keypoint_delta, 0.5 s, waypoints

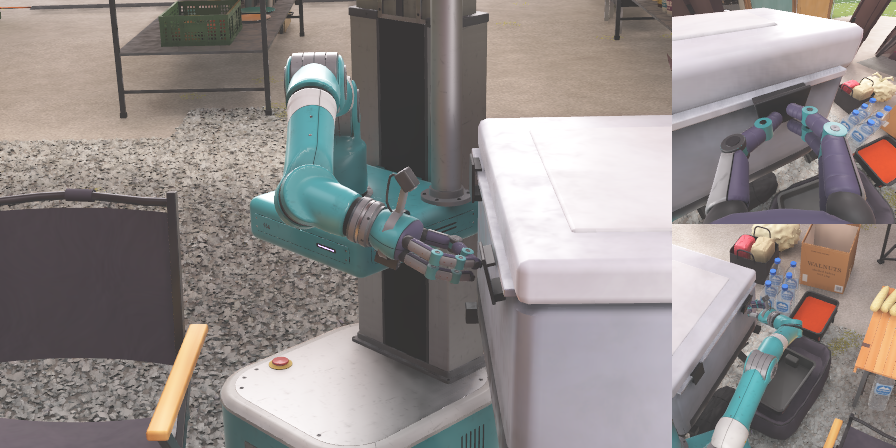R 143 513 1243, 86 26 -43, -45 0 -89, 4, tips 0 -9 122, 10 9 123, -10 9 123. Camera 1262, -1 34 94, 100 3 0

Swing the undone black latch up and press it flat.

R518487499498501496502501504t500513495i500488496m500488496
